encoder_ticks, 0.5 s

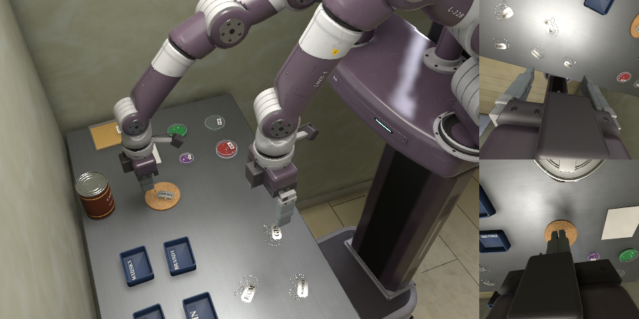R joints 2 72 23 42 0 43 0, 579 -212 888, 0 0 -100, -4 -100 0, 3. L joints -19 28 20 107 0 26 19, 408 72 1054, 0 0 -100, 0 -100 0, 94. Torso joints 861. Camera 712 522 1764, -31 -59 -74, -89 46 1
2075,2865,2309,2526,2044,2539,2047,3,1835,2366,2270,3261,2047,2343,2262,94,861

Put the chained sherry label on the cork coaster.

2075,2939,2288,2480,2044,2530,2047,6,1835,2366,2270,3261,2047,2343,2262,94,861
